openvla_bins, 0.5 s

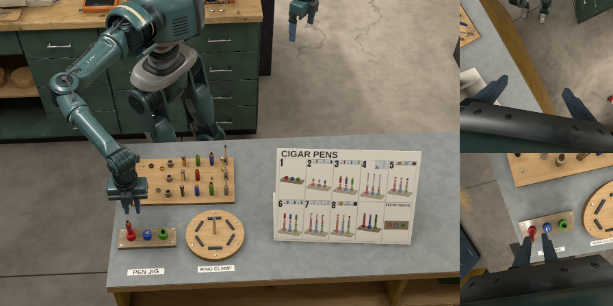R -290 167 1626, 1 68 73, 100 -4 2, 22. L 240 -415 1823, 1 68 74, 58 -60 55, 110. Base. Camera 1441, -1 -68 -74

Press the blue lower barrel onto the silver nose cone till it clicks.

187 72 176 129 130 129 52 128 128 128 128 128 128 255 128 128 128
